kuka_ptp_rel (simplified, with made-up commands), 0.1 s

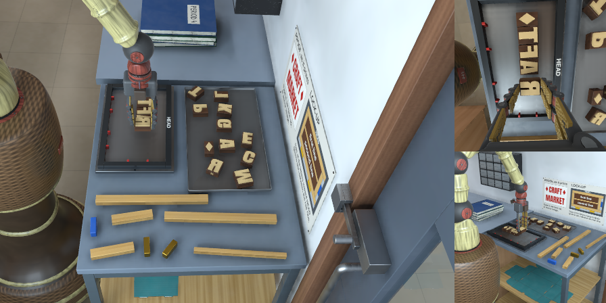R joints 1 2 37 109 0 31 88, 468 -4 80, 0 0 -100, 100 2 0, 49. Torso joints 250. Base. Camera 573 -1047 1197, 10 63 -77, 99 -5 9

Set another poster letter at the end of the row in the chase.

PTP_REL {A1 0.01, A2 0.73, A3 0.48, A4 -0.31, A5 0.01, A6 -0.89, A7 -0.02}
GRIP(40.0)
